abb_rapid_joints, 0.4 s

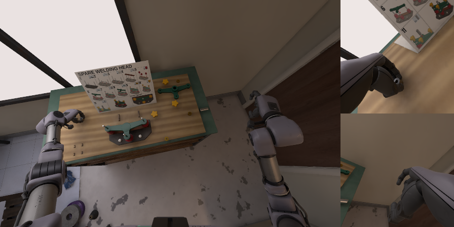R joints -7 33 134 6 -71 34, 468 -380 311, 34 -7 -94, 92 -18 34, 31, tips 15 15 109, 24 78 110, 5 43 74, -11 40 66, -27 38 59. L joints 23 38 43 62 -45 -44, 497 612 27, 0 0 -100, -100 5 0, 11, tips 15 -32 124, 21 -58 125, 5 -60 125, -11 -40 62, -27 -37 56. Torso joints 606. Base. Head 0 69. Camera 216 0 854, 36 0 -93, 0 -100 0
T_ROB_R: MoveAbsJ [-7.1,33.4,134.0,6.0,-71.5,33.8], vmax, fine, tool0;
T_ROB_R: g_MoveTo 30.9;
T_ROB_R: Set_thumb [15.2,14.8,109.3];
T_ROB_R: Set_index [23.7,77.9,110.4];
T_ROB_R: Set_middle [5.0,43.4,73.9];
T_ROB_R: Set_ring [-11.3,40.4,66.2];
T_ROB_R: Set_little [-27.1,38.0,59.4];
T_ROB_L: MoveAbsJ [23.2,38.0,43.4,61.6,-45.1,-44.0], vmax, fine, tool0;
T_ROB_L: g_MoveTo 11.3;
T_ROB_L: Set_thumb [15.4,-32.3,124.0];
T_ROB_L: Set_index [21.4,-57.8,125.1];
T_ROB_L: Set_middle [5.0,-59.5,125.4];
T_ROB_L: Set_ring [-11.4,-39.8,61.9];
T_ROB_L: Set_little [-27.0,-37.3,56.2];
Set_torso [606.3];
Set_base [0.0,0.0,0.0];
Set_head [0.1,68.6];

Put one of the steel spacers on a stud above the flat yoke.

T_ROB_R: g_MoveTo 30.7;
T_ROB_R: Set_thumb [15.2,15.0,109.4];
T_ROB_R: Set_index [23.6,78.2,110.6];
T_ROB_R: Set_middle [5.0,43.7,73.2];
T_ROB_R: Set_ring [-11.4,40.3,65.4];
T_ROB_R: Set_little [-27.1,38.0,59.5];
T_ROB_L: MoveAbsJ [11.4,42.7,65.8,57.4,-48.9,-25.8], vmax, fine, tool0;
T_ROB_L: g_MoveTo 0.0;
T_ROB_L: Set_thumb [16.4,-43.3,121.0];
T_ROB_L: Set_index [21.4,-52.9,123.4];
T_ROB_L: Set_middle [5.0,-52.8,122.2];
T_ROB_L: Set_ring [-11.4,-40.8,58.0];
T_ROB_L: Set_little [-27.1,-38.4,52.9];
Set_base [0.0,0.1,0.0];
